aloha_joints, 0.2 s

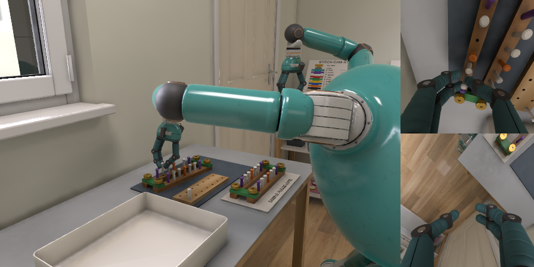R joints 119 112 -59 125 121 -105 0, 349 -348 252, -1 0 -100, 68 74 -1, 29, tips 0 -24 145, 12 23 147, -12 23 147. L joints 117 49 -84 80 -93 87 -120, 612 139 61, 10 15 -98, -99 -4 -11, 2, tips 0 4 144, 12 -17 147, -12 -12 147. Torso joints 358. Base. Camera -55 900 445, 54 -80 -27, -83 -56 -2
[2.041, 0.857, -1.461, 1.403, -1.625, 1.520, -2.089, 0.02, 0.000, 0.004, 0.144, 0.012, -0.017, 0.147, -0.012, -0.012, 0.147, 2.069, 1.949, -1.032, 2.188, 2.113, -1.834, -0.001, 0.23, 0.000, -0.024, 0.145, 0.012, 0.023, 0.147, -0.012, 0.023, 0.147, 0.358, 0.000, 0.000, 0.000]

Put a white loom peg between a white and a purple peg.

[2.036, 0.855, -1.462, 1.402, -1.629, 1.516, -2.088, 0.00, 0.000, -0.003, 0.141, 0.012, -0.017, 0.147, -0.012, -0.003, 0.143, 2.069, 1.949, -1.032, 2.188, 2.113, -1.834, -0.001, 0.23, 0.000, -0.023, 0.145, 0.012, 0.023, 0.147, -0.012, 0.023, 0.147, 0.358, 0.000, 0.000, 0.000]
